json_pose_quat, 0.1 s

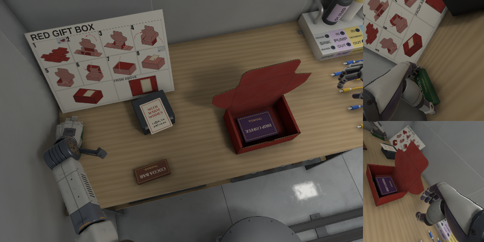R 503 -223 228, 15 12 -98, 78 60 19, 36, tips 15 21 124, 21 72 125, 3 73 125, -12 73 122, -27 75 109. L 616 626 16, 7 29 -96, -98 21 -1, 96, tips 15 14 122, 21 -109 123, 4 -107 125, -13 -104 122, -27 -99 105. Base. Camera 251 338 921, 36 -9 -93, -23 -97 0
{"right": {"position": [0.503, -0.223, 0.228], "rotation": [0.040, 0.438, 0.894, 0.087], "gripper": 0.036, "thumb": [0.015, 0.021, 0.124], "index": [0.021, 0.072, 0.125], "middle": [0.003, 0.073, 0.125], "ring": [-0.012, 0.073, 0.122], "little": [-0.027, 0.075, 0.109]}, "left": {"position": [0.616, 0.626, 0.016], "rotation": [0.117, -0.622, 0.769, 0.091], "gripper": 0.096, "thumb": [0.015, 0.014, 0.122], "index": [0.021, -0.109, 0.123], "middle": [0.004, -0.107, 0.125], "ring": [-0.013, -0.104, 0.122], "little": [-0.027, -0.099, 0.105]}, "base": [0.000, 0.000, 0.000]}

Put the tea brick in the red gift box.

{"right": {"position": [0.504, -0.222, 0.228], "thumb": [0.015, 0.022, 0.125], "middle": [0.003, 0.073, 0.126]}, "left": {"position": [0.615, 0.623, 0.031], "rotation": [0.116, -0.622, 0.769, 0.092], "gripper": 0.093, "thumb": [0.015, -0.002, 0.126], "index": [0.021, -0.097, 0.127], "middle": [0.004, -0.102, 0.126], "ring": [-0.012, -0.102, 0.122], "little": [-0.028, -0.102, 0.104]}}
